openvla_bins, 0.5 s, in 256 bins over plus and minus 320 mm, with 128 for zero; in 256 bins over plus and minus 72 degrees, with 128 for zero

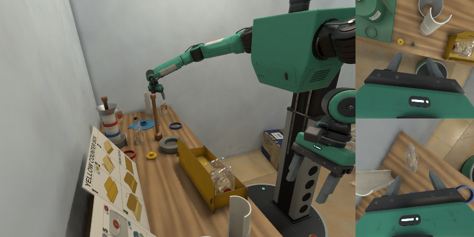R -148 -170 1554, 23 68 70, 89 15 -44, 77. L 311 165 470, -20 93 30, -35 -35 87, 69. Base. Camera 621, -8 -91 -40

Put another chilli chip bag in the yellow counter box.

137 144 156 129 124 139 175 128 128 128 128 128 128 159 128 128 128
